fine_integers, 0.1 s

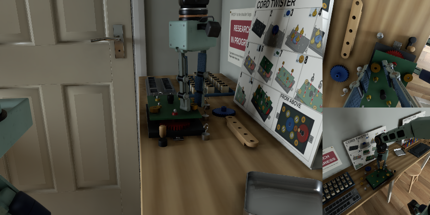R 523 46 69, 0 1 -100, -83 -56 -1, 34. Base. Camera 401 -610 261, 7 95 -30, 100 -8 -2
52323,4611,6934,-27666,14699,58,3425,0,0,0

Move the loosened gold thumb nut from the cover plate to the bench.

52335,4614,6889,-26259,17195,110,1442,-1,0,0
